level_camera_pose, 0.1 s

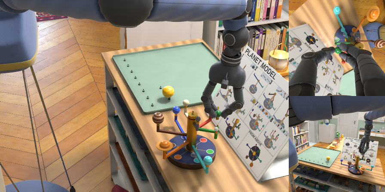R 233 857 1269, -10 100 1, -94 -9 33, 10, tips 0 -16 176, 15 16 178, -15 18 178. Base. Camera 1047, 0 53 85, 100 1 0
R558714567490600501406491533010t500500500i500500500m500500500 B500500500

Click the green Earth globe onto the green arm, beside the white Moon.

R559716567490600501406491533000t500508497i500493497m500493497
